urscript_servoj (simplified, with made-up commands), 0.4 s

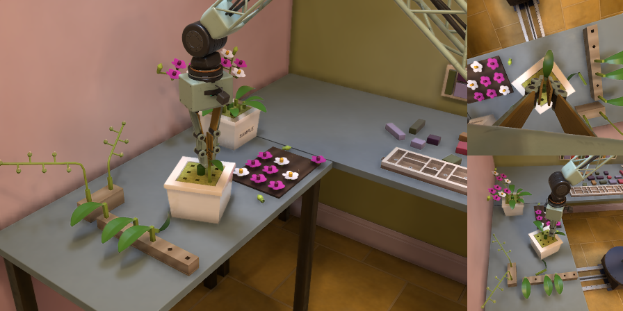R joints -3 46 87 0 47 -154, 900 50 180, 0 0 -100, 39 92 0, 8. Torso joints 160. Camera 65 1077 921, 51 -71 -49, -81 -59 1
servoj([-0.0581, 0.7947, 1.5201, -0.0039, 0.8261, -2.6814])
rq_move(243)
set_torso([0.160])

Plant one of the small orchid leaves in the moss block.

servoj([-0.0572, 0.8279, 1.5336, 0.0001, 0.7810, -2.6844])
rq_move(255)
